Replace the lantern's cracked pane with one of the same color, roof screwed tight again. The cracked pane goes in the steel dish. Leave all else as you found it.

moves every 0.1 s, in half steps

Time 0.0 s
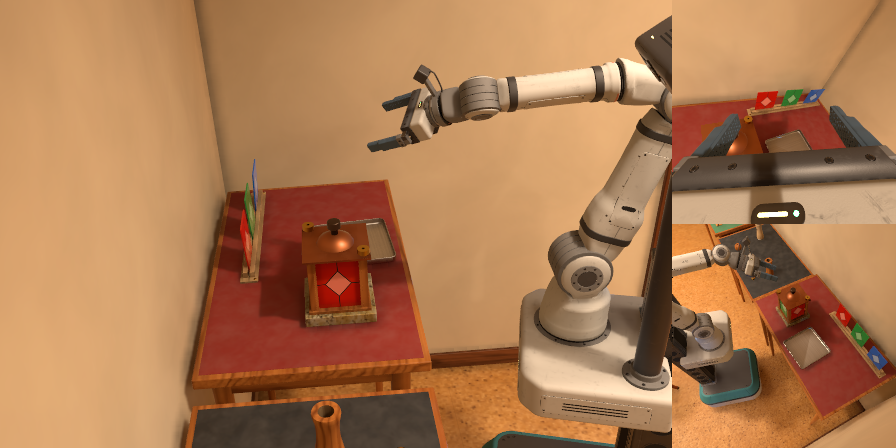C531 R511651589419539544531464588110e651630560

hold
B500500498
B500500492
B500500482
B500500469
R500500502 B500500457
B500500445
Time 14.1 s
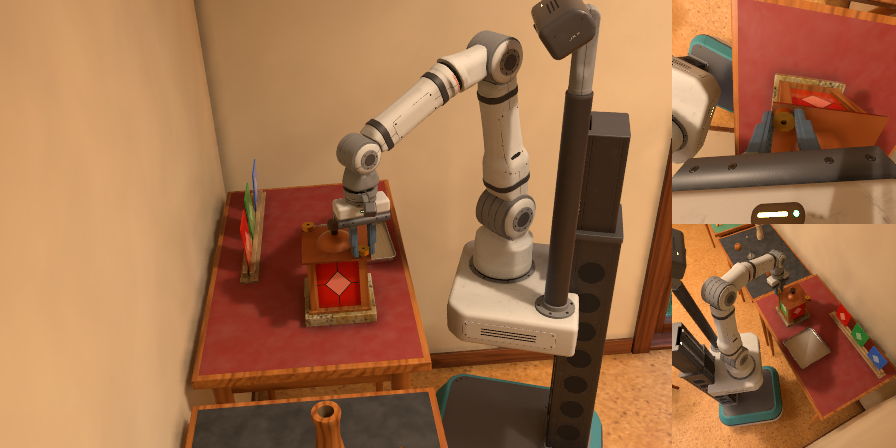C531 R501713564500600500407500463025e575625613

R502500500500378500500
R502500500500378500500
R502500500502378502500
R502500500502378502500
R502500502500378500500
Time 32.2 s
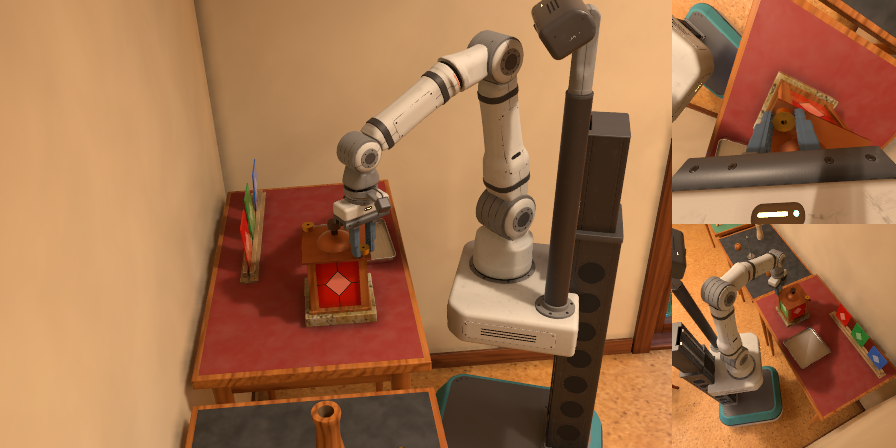C531 R501712564500600500423500436026e575625613

R502500500502378500500
R502500502502378500500
R502500502502378500500
R502500502502378500500
R502500502502378500500
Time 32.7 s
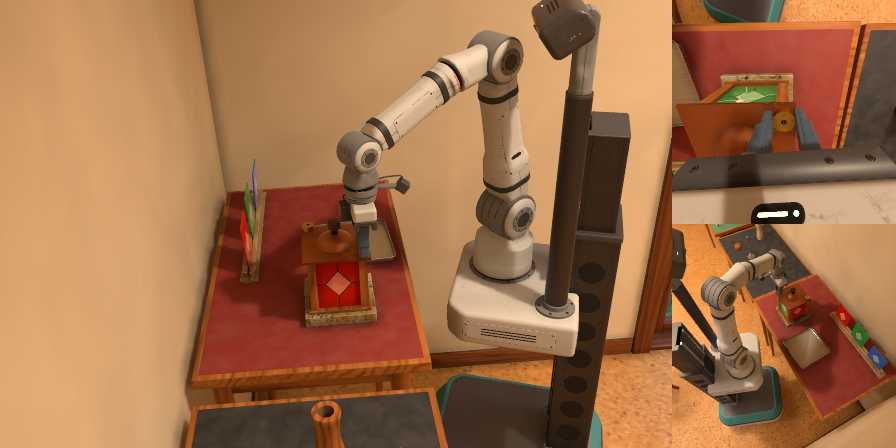C531 R501712564500600500523500403026e575625613

R502500502502378500500
R502500502502378500500
R502498502502378502500
R502498502502378502500
R502498502502378502500
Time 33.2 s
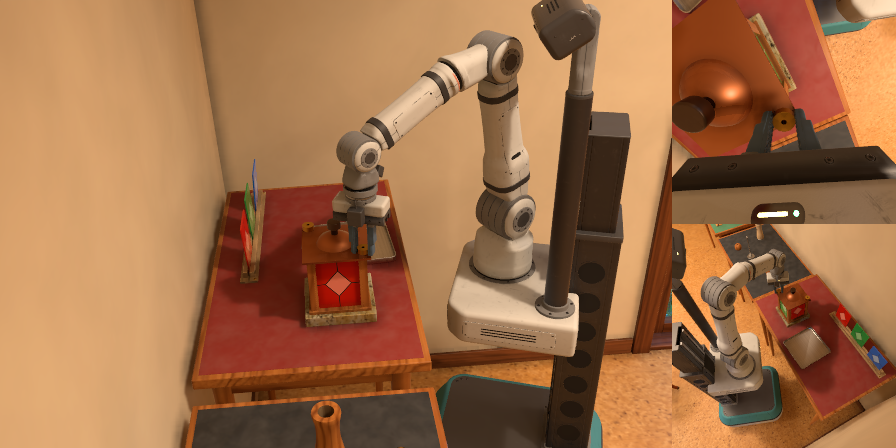C531 R501712564500600500597500476026e575625613

R502498502502378502500
R502498502502378502500
R500498502502378502500
R500498502502378500500
R500498502500378500500
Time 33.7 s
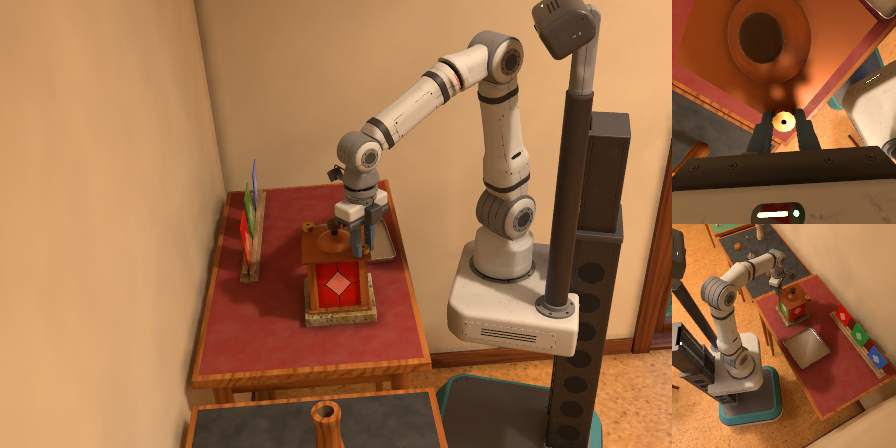C531 R501711564500600500565500576026e575625613

R500500500500378500500
R500498500500380502500
R500496500502384502500
R500494500500420500500
R500496500500464500500
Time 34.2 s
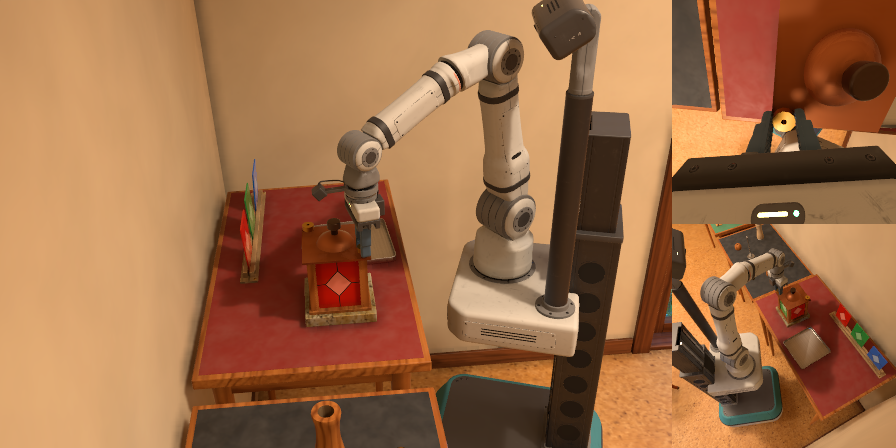C531 R501711564500600500473500596026e575625613

R500498502500492500500
hold
hold
R500482500
R502460500500502500500
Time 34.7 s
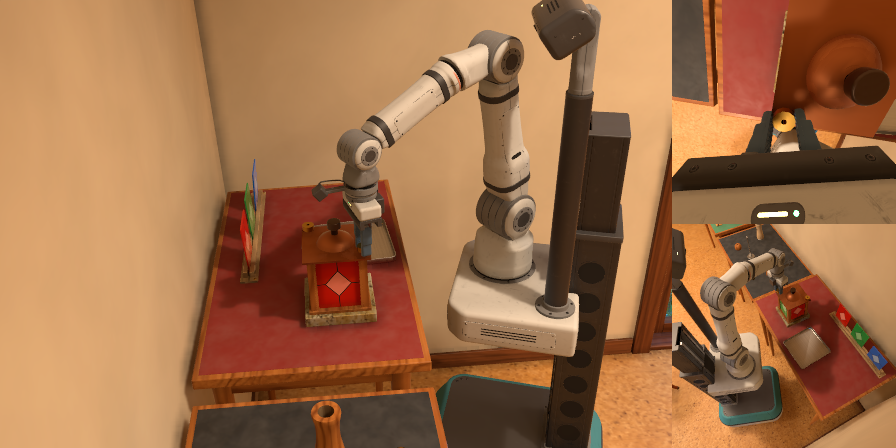C531 R501710564500600500469500595026e575625613

R513456490500518500500
R527470478500538500500
R541502465500560500500
R549530460498578500500
R540550459498592498500
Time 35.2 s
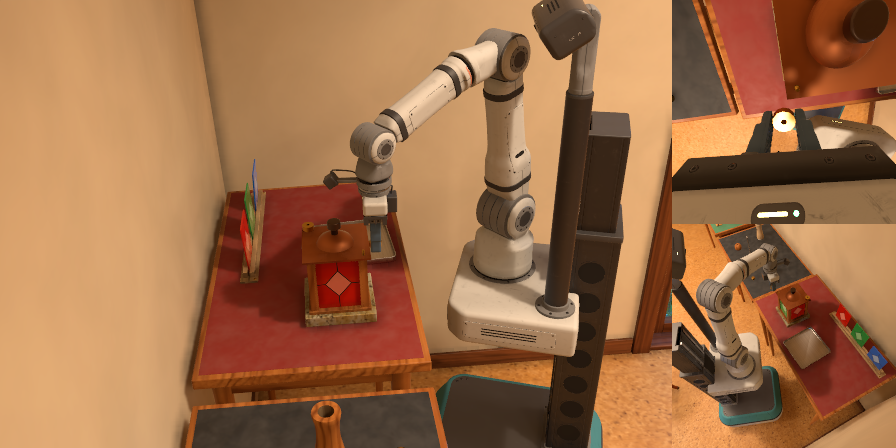C531 R509706558499600500510500600026e579624614

R523558464498600498500
R507562469500604498500
R502562473500604500500
R500564474498606500500
R500564476498606500500
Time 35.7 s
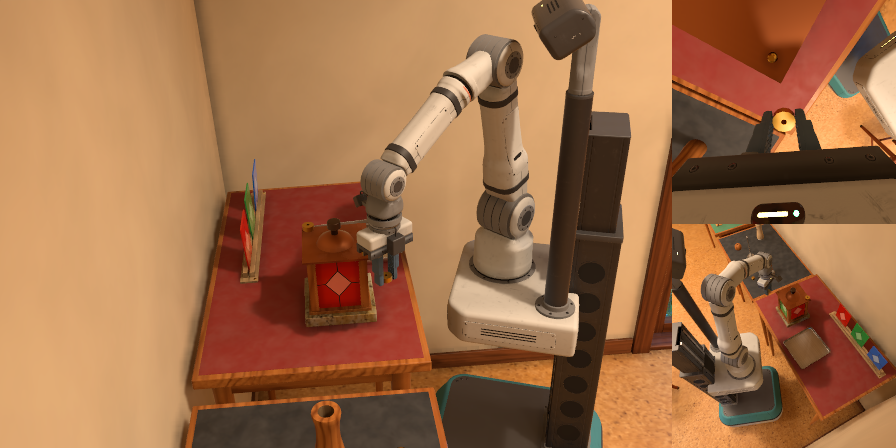C531 R512723550500600500586500551026e573626608

R503564477498606500500
R505562479498606500500
R507562481498606498500
R509562482500602498500
R508558485500584500500
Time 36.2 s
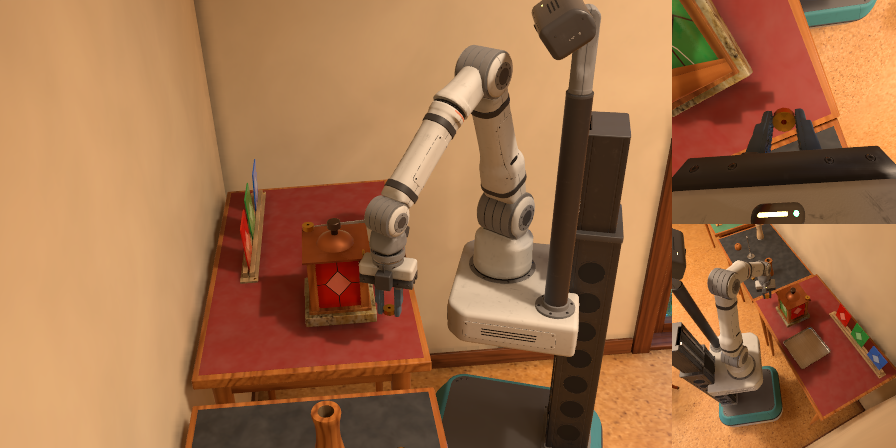C531 R513740544500600500591500459026e566629599

R506554489500562500500
R503550495498538500500
R502546498498520500500
R502540500
R502534500500502500500
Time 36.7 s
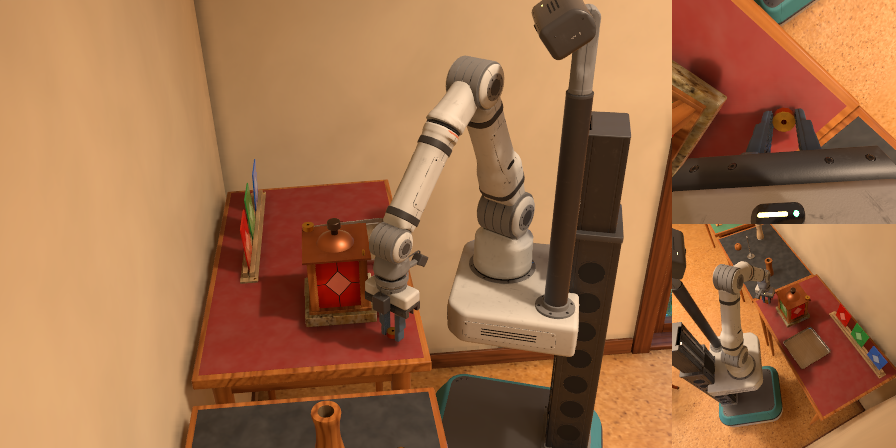C531 R514753543500600500573500432026e561632593

R500522500
hold
hold
R500500500
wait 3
R500500500500500500516
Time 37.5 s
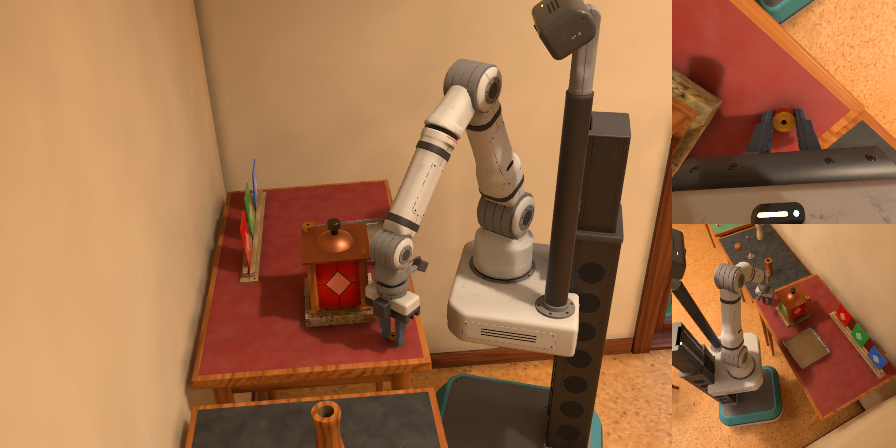C531 R515755543500600500573500432026e560632592

hold
hold
hold
R500494500
R500478500
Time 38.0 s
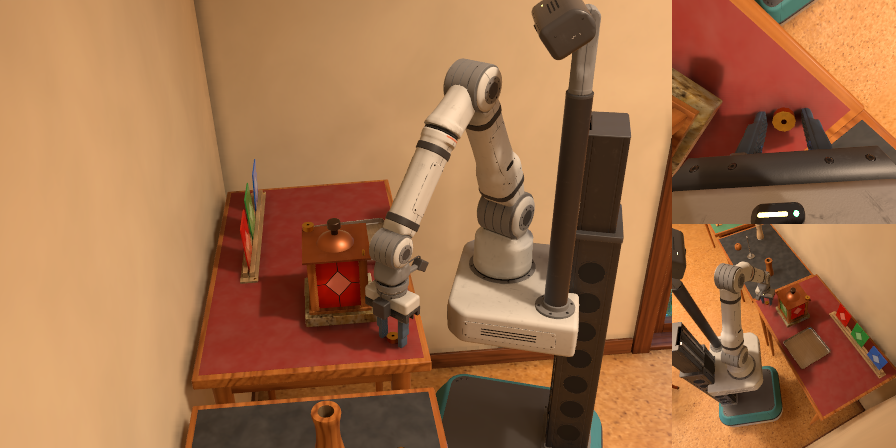C531 R514754543500600500573500432042e560632592

R496460501500502500500
R485442496500516500500
R468434487500536500500
R440432477500568498500
R417432470500594498500
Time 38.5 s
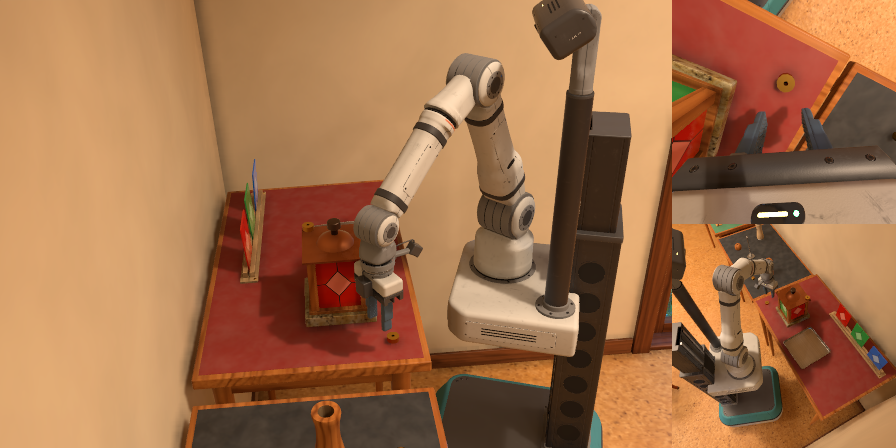C531 R505738539500600500544500410042e562631595

R405430472500608500500
R406428482500610500500
R415428497500612500500
R419432510498612500500
R428436529498612502500
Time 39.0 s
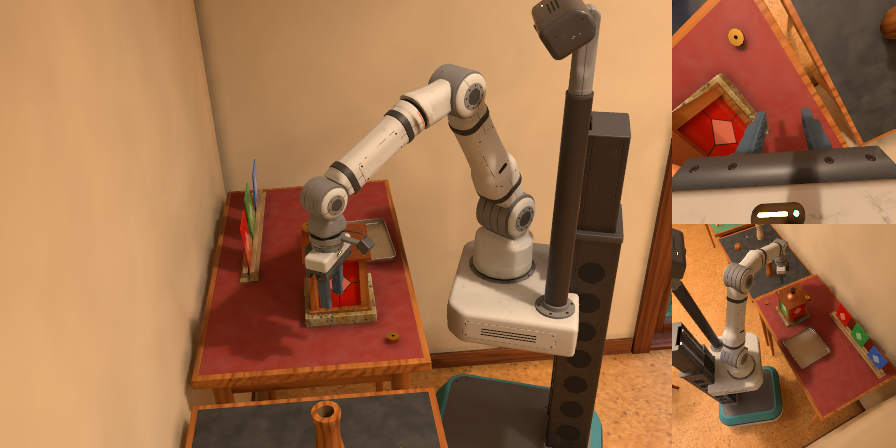C531 R482720537500600500447500415042e552635593

R437438550500610500500
R446444569500610500500
R454450584500612500500
R467456600500612500500
R476460611500610500500
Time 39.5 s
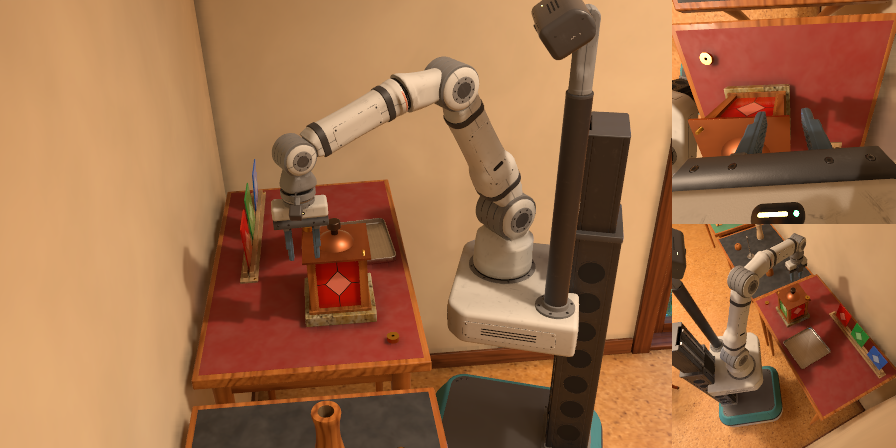C531 R470706559501600500400501501042e550634601

R488466617500608502500
R498470620500606500500
R508472616500602500500
R510476606500594500500
R512484577502570500500
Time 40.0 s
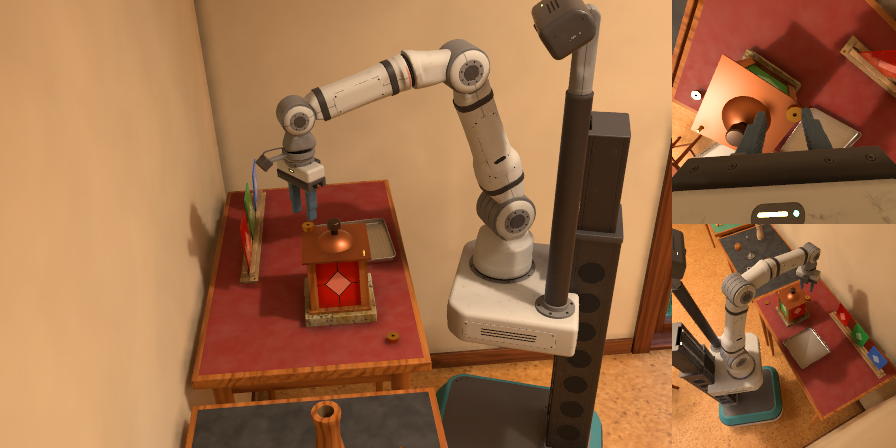C531 R470699588500600499440501580042e558629613

R509490547502544500500
R503496520502522500500
R501498506
hold
hold
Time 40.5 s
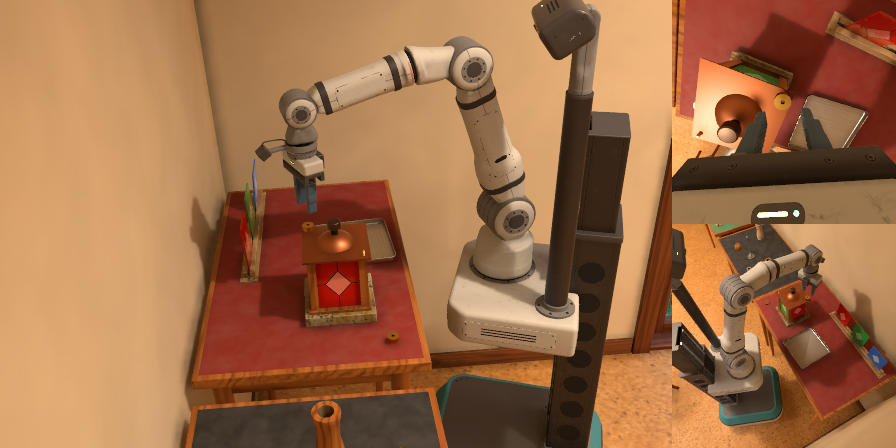C531 R471698592500600500452500587042e560628615

R500522498
R501546496
R501552496
R500544498
R500534500
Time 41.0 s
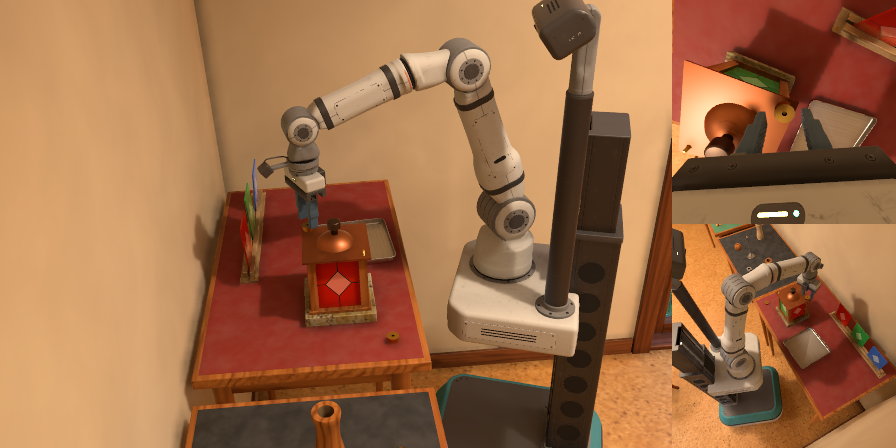C531 R471709592500600500451500587042e558629614

R500526500
R500518500
R502514500
hold
R500502500
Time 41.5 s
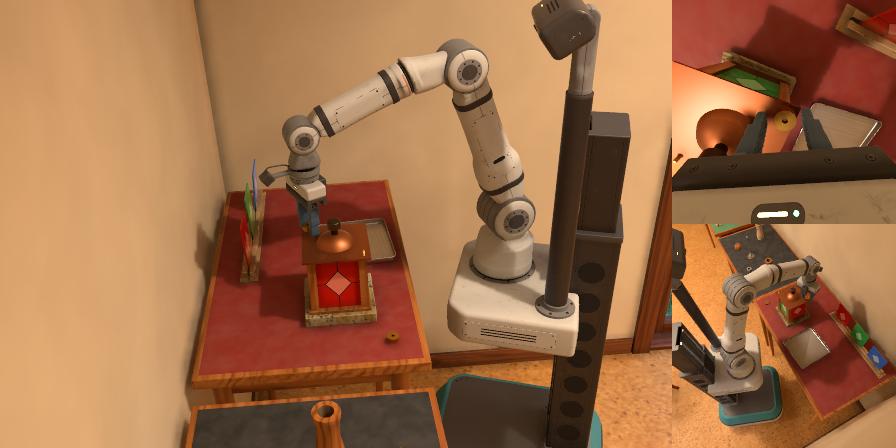C531 R471713591500600500451500587042e557629614

hold
R500500500500500500474
hold
hold
hold
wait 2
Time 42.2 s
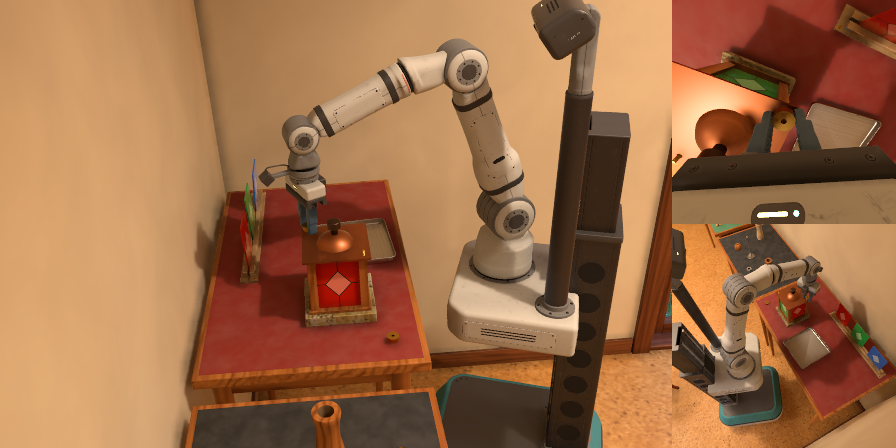C531 R471713592500600500451500587026e557629614

hold
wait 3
R502498498500450500500
R502498498500402500500
R502498498500380500500
R502498498500378500500
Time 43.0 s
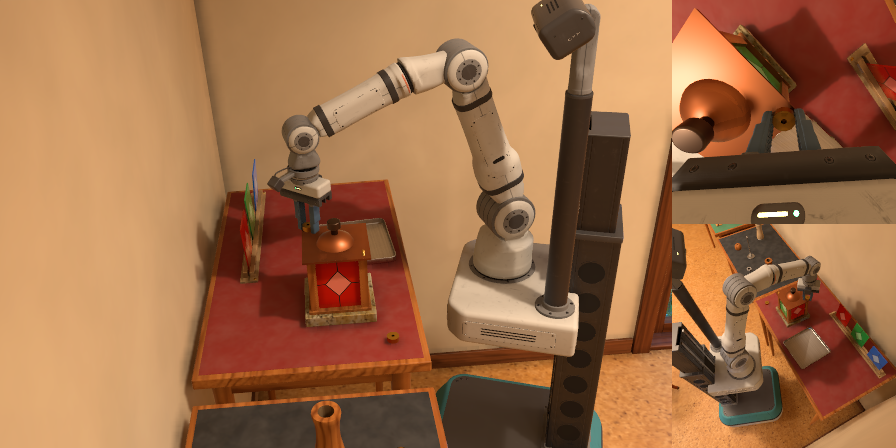C531 R471713592500600500413500549026e557629614

R502498498502376500500
R504498497502376500500
R504498497500378500500
R504498497500378500500
R506498497500376500500
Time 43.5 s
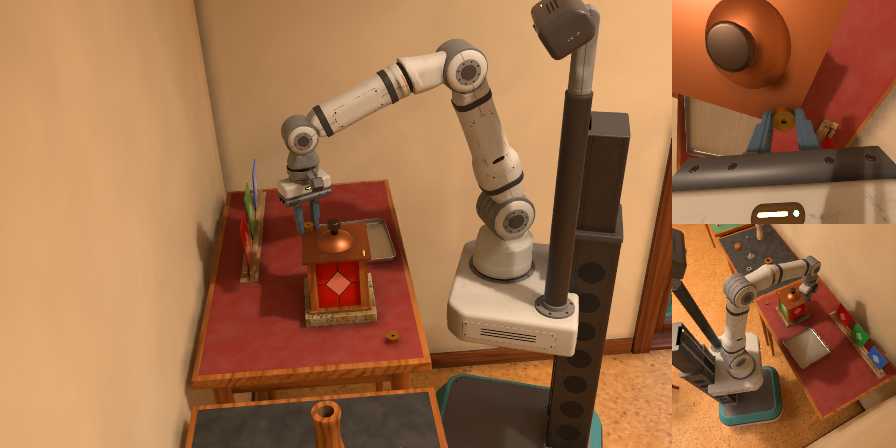C531 R470712592500600500417500444026e557629614

R506498497500376500500
R506498497502378500500
R506498499502378500500
R506498499502376500500
R506498499502376498500
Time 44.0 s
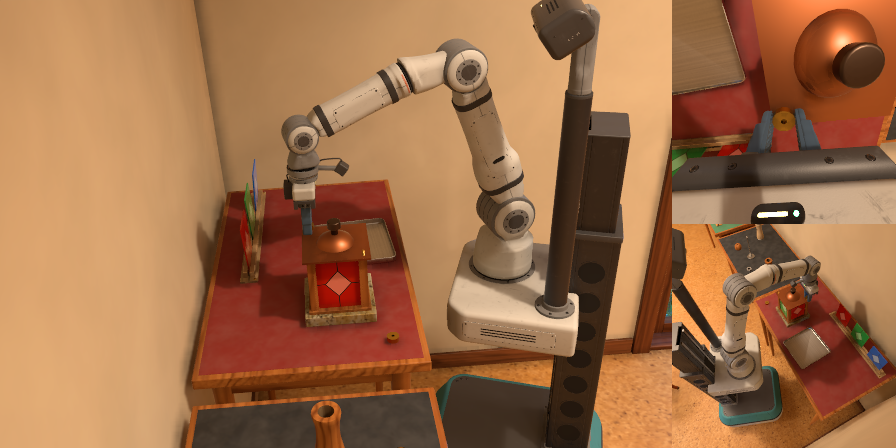C531 R470712591499600499514500401026e557629614

R506498501502378500500
R506498501504378499500
R506498501504378499500
R506498501504376499500
R505498503502376500500
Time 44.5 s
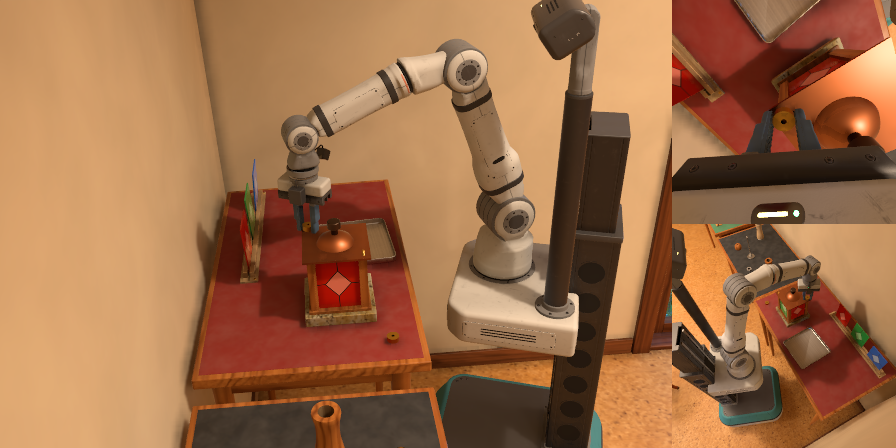C531 R471712591500600500595500468026e557629614

R505498503502378500500
R505498503502378502500
R503498504502376502500
R502498502502376502500
R502498502502378500500
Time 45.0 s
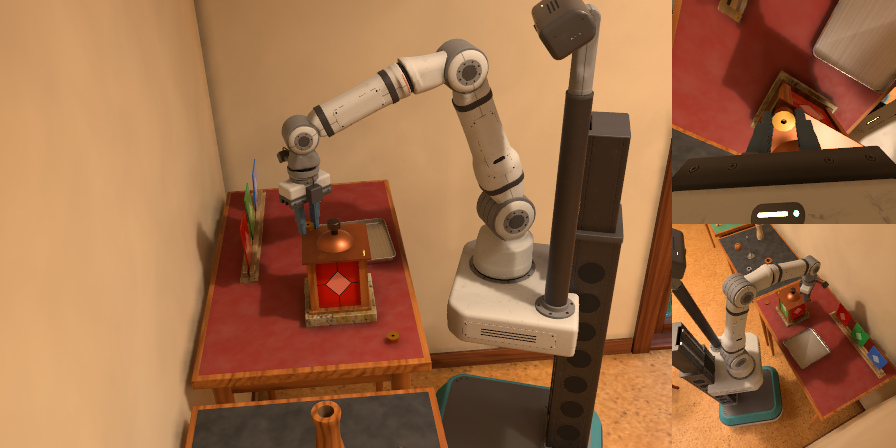C531 R471712591500600500571500571026e557629614

R502498502502378500500
R500498502502386500500
R500498500502428500500
R500498500502472500500
hold
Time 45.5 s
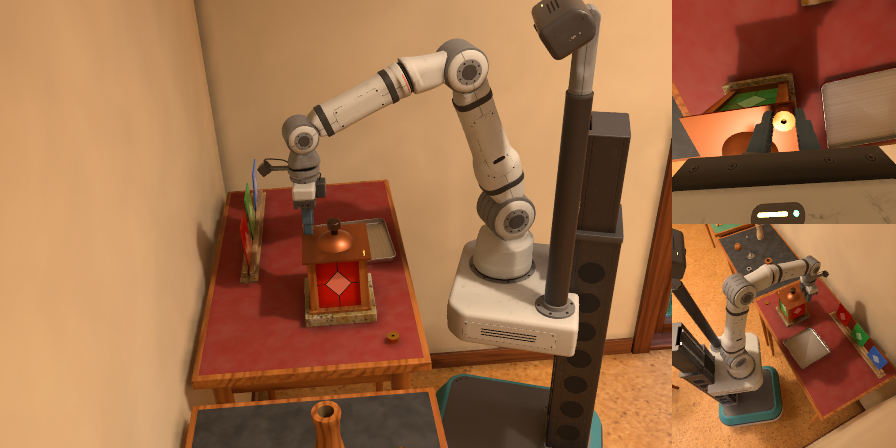C531 R471712592500600500502500600026e557629614

hold
R500498500500500500510
R500498500500500500509
hold
hold
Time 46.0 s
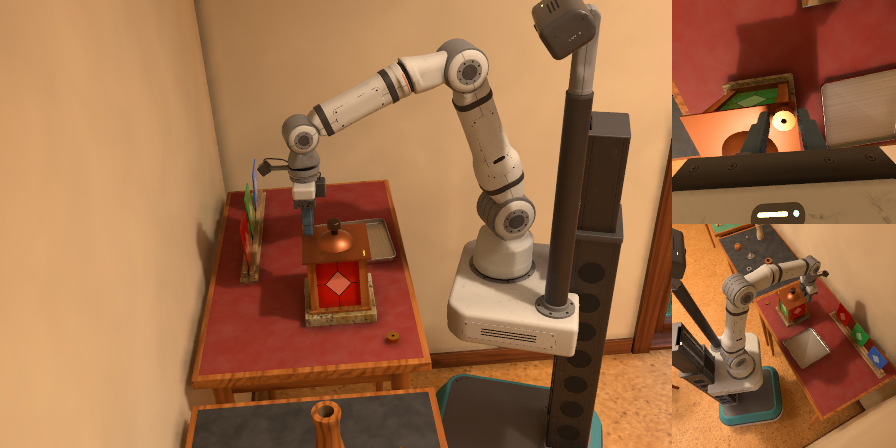C531 R471712592500600500501500600035e557629614

R500500500500508500500
R500500500500550500500
R500500500500594500500
R502500500500616500500
R502500500500620500500
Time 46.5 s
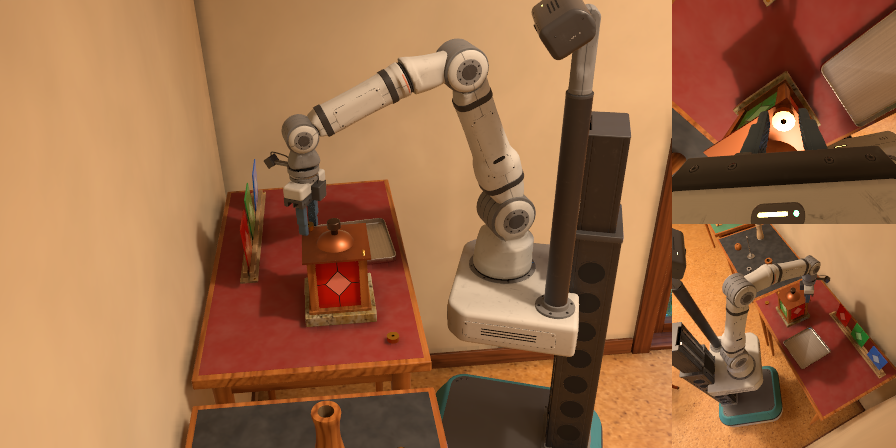C531 R471712591500600500555500584035e557629614

R500500500500620500500
R498500500498620500500
R500500500498620500500
R500498502500620500500
R500498500500620500500
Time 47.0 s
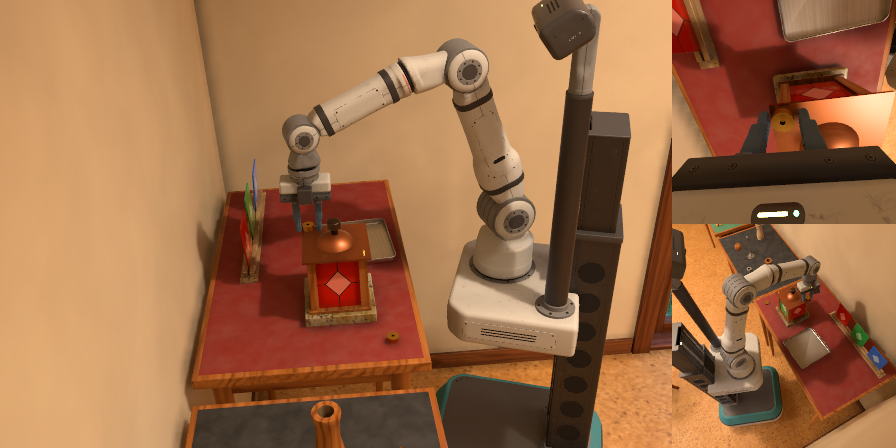C531 R471712592500600500599500490035e557629614

R500500500498620500500
R500500500498620500500
R500500500500622500500
R500500500500622500500
R500500500498620500500
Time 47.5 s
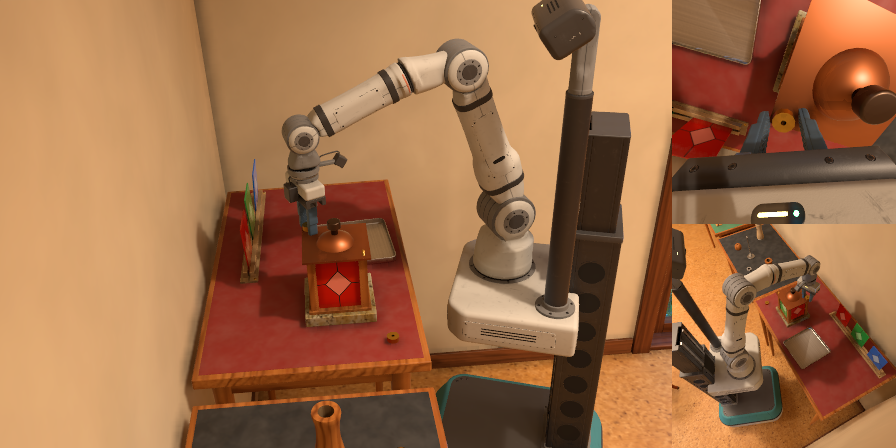C531 R471712592500600501536501407035e557629614

R500498500498620500500
R500500500498620500500
R500500500498620500500
R500500500498620500500
R500498500498620500500
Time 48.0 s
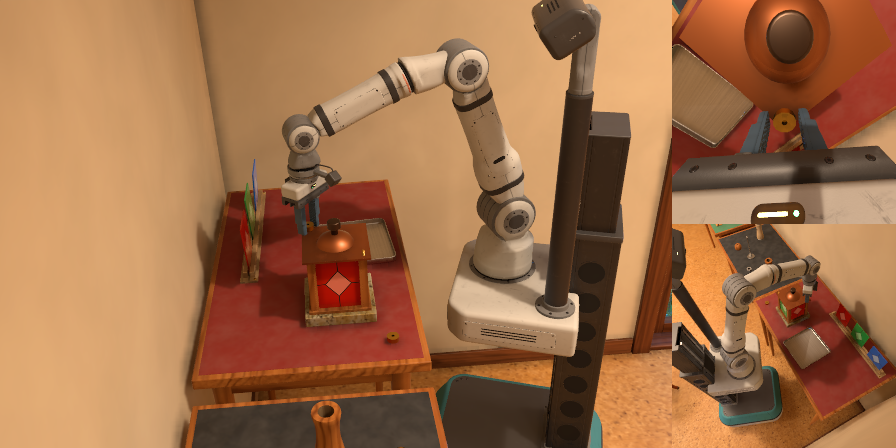C531 R471712592500600500433500425035e557629614

R500500500498620498500
R500500500498620498500
R500500500500612500485
R500500500500572500500
R502500500500528500500
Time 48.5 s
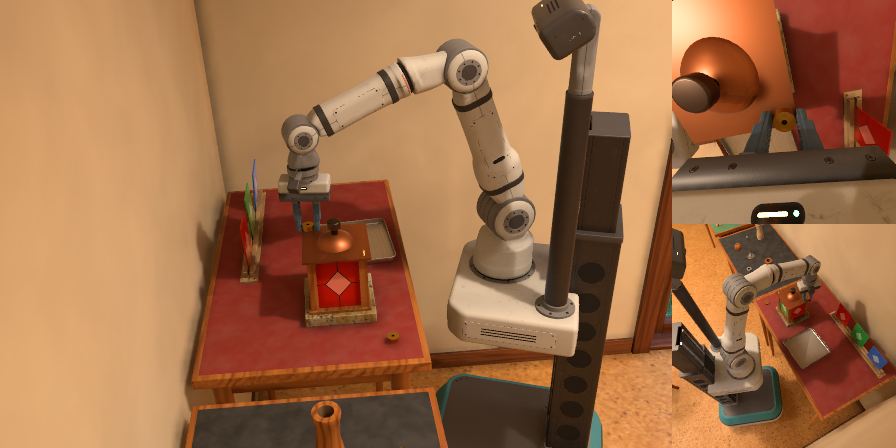C531 R471712591500600500401500512027e557629614

hold
R502500500500492500500
R502500500500450500500
R502500500502406500500
R502500500502384500500
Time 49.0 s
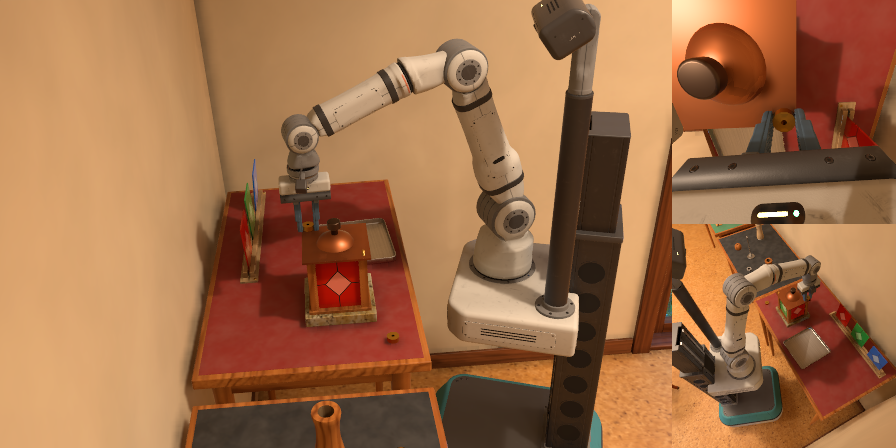C531 R471712591500600500402500480026e557629614

R502500500500380500500
R502500500500380500500
R502500500502378500500
R502500500502378500500
R502500500502380500500
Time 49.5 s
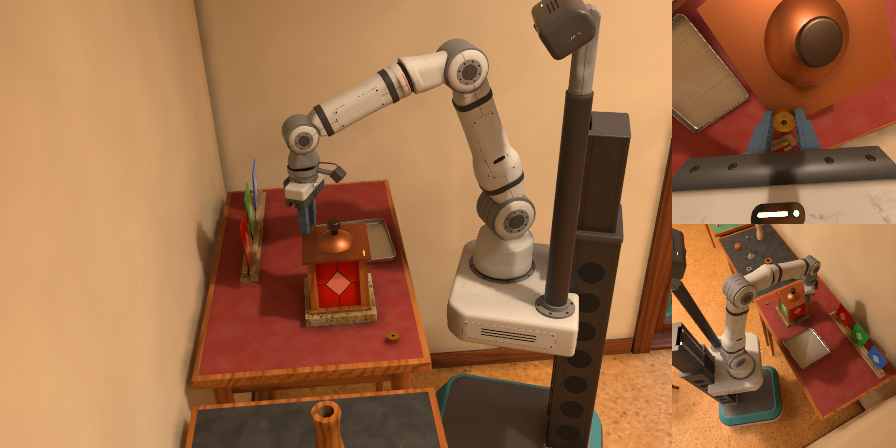C531 R471712592500600500474500404026e557629614

R500500500502380500500
R500500500502380500500
R500498500502380500500
R500498500502380500500
R502498500502378500500
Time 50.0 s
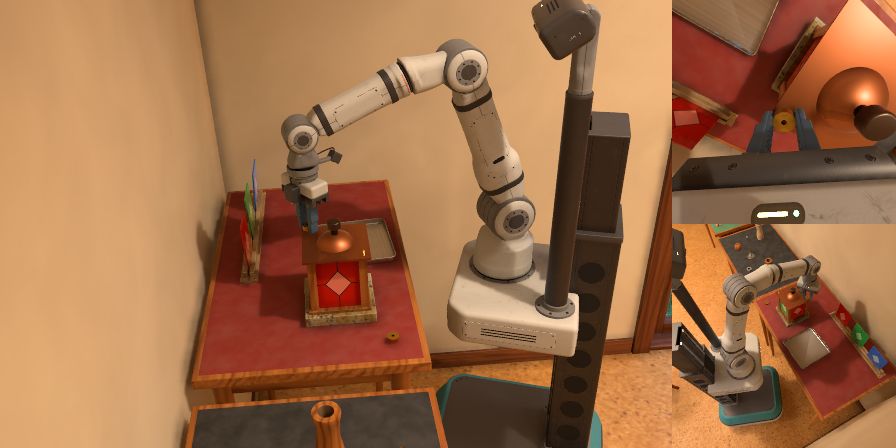C531 R471712592500600500573499432026e557629614

R502498500502378502500
R502498500502380502500
R502498500500380502500
R502498500500380500500
R502498500500380500500
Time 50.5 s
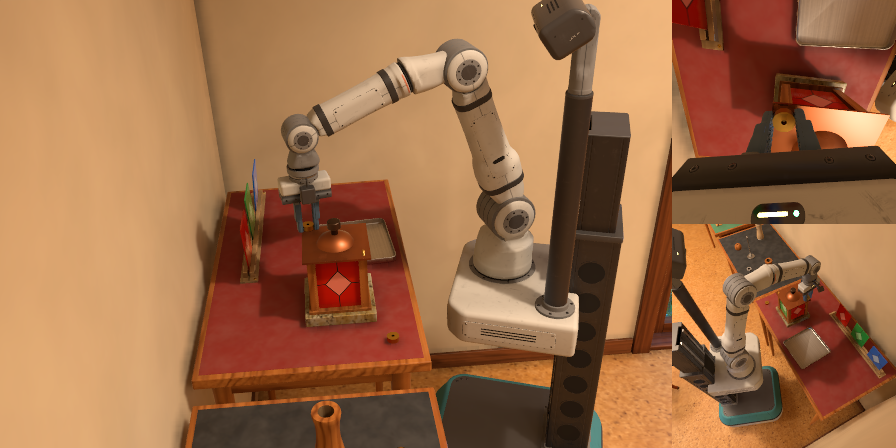C531 R471712592500600500594500535026e557629614

R502498500502380500500
R502498500502380500500
R502498500500378500500
R502498500500386500500
R502498500500428500500
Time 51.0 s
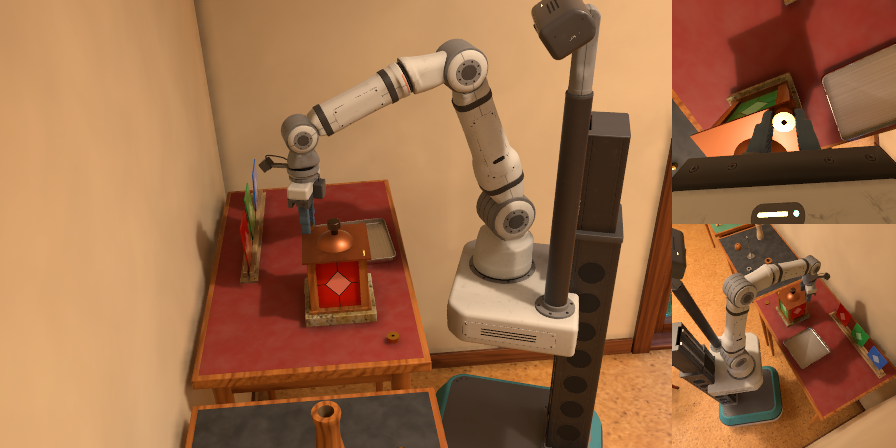C531 R471712592500600500513500599026e557629614

hold
R502498500500496500500
hold
R502498500500500500510
hold
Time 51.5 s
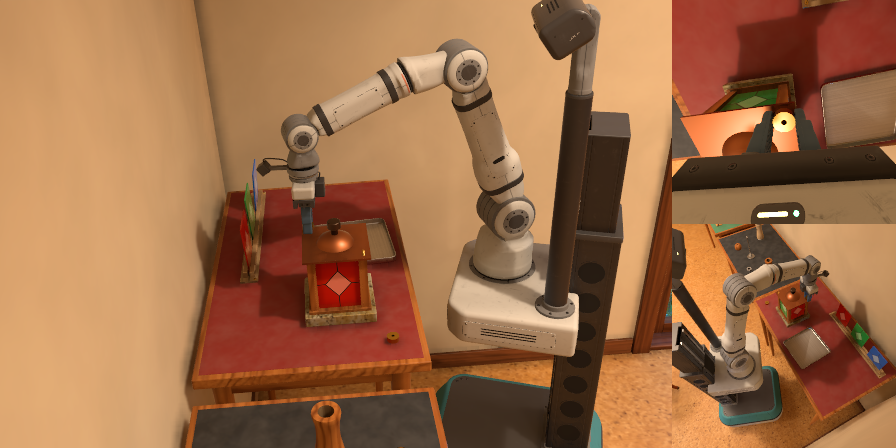C531 R471712592500600500501500600026e557629614

hold
hold
R500500500500510500500
R500500500500550500500
R500500500500592500500
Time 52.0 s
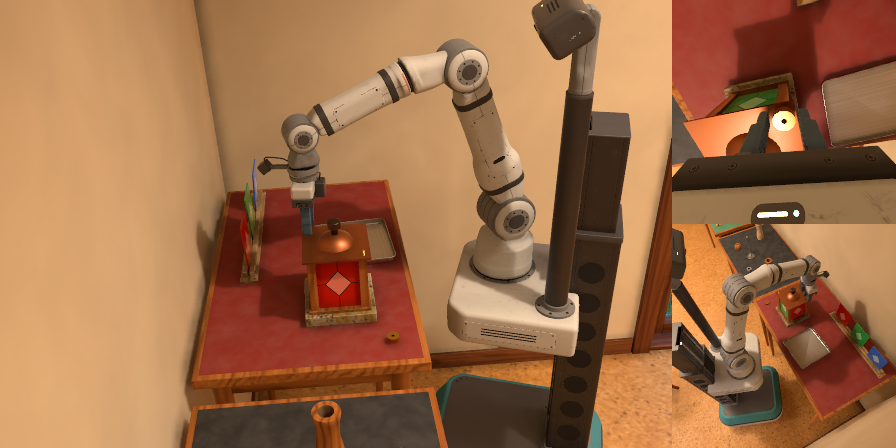C531 R471712591500600500516500599036e557629614

R500500500500614500500
R500500500500620500500
R500500500500622500500
R500500500498620500500
R500500500498620500500
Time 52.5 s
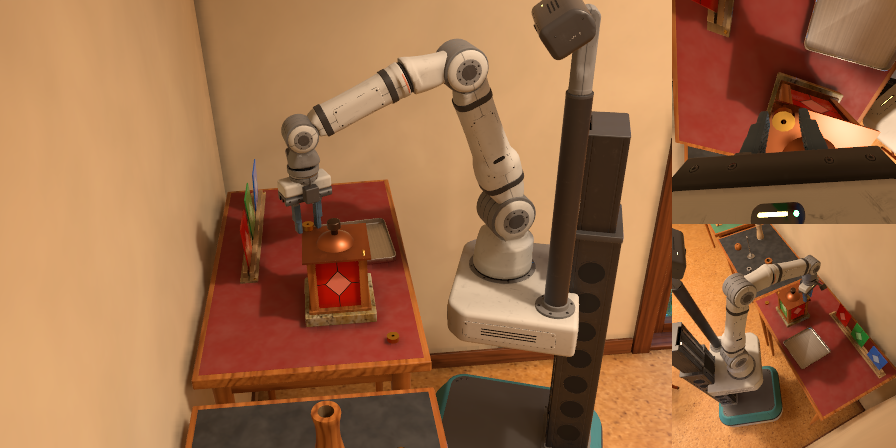C531 R471712591500600500594500533036e557629614

R500500502500620500500
R500500500500620500500
R500500500498620500500
R500498500498622500500
R500498500500622500500
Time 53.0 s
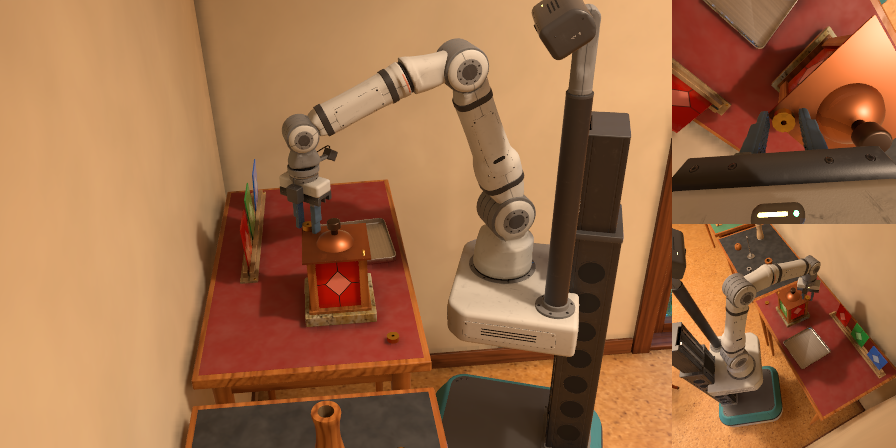C531 R471712592500600500572500431036e557629614

R500500500500620498500
R500500500498620500500
R500500500498620500500
R502500500498620500500
R500500500498620500500
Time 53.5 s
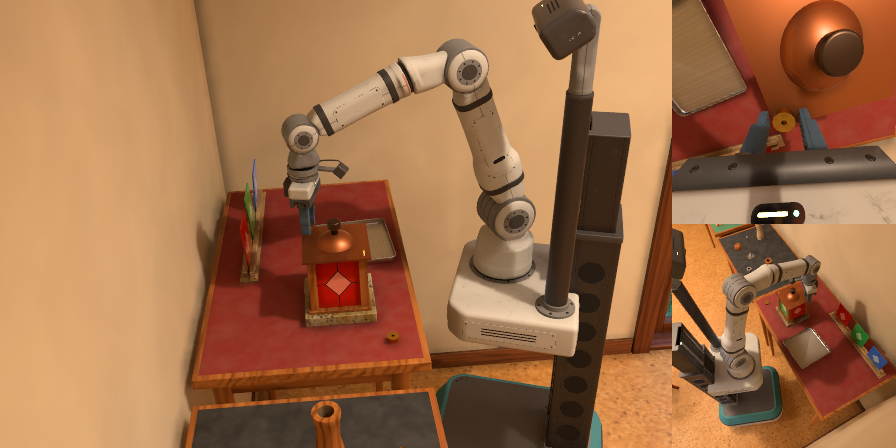C531 R471712591500600500472500404036e557629614

R500500500500620500500
R500498500500620500500
R500500500498620500500
R500500500498620500500
R500500500498614500485
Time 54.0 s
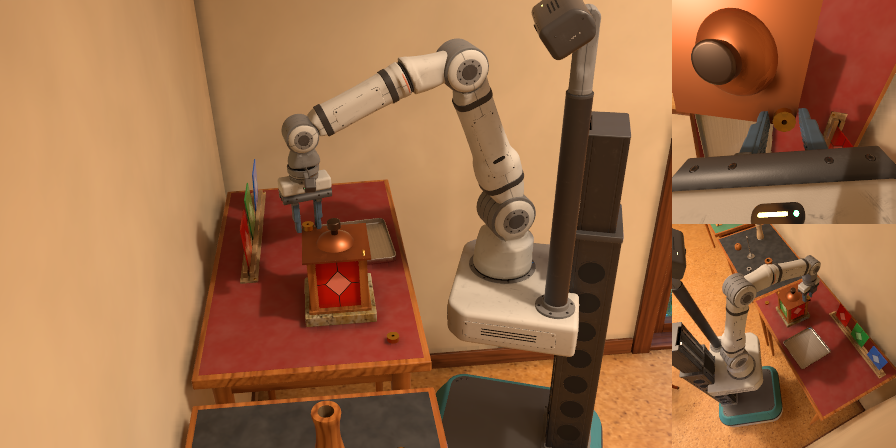C531 R471712592500600500402500482036e557629614

R500500500500572500500
R502498502500528500500
hold
hold
hold
